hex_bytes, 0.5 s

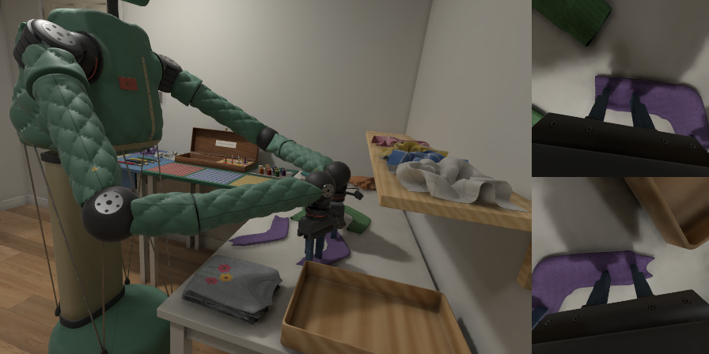R 172 417 730, 5 100 -5, -71 0 -70, 36. L 267 417 907, 7 100 0, -8 0 -100, 36. Base. Camera 1213, 2 25 97, 100 -8 0

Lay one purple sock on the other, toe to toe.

7FC802834800800800ABC801803839800800800ABE800800800
